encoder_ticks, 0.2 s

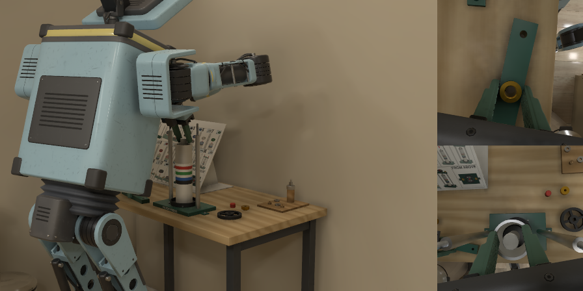R joints 113 19 -101 130 65 -91 -64, 370 -43 251, 43 -2 -90, -5 -100 0, 34. L joints 87 47 -110 103 -97 51 -60, 378 197 15, -13 -27 -96, -91 42 0, 32. Torso joints 471. Base. Camera -1302 -1256 570, 83 53 -16, 54 -84 0
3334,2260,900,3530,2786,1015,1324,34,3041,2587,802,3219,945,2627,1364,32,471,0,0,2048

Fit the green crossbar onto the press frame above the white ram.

3335,2261,901,3533,2787,1014,1327,34,3083,2598,791,3261,955,2643,1393,0,471,0,0,2048
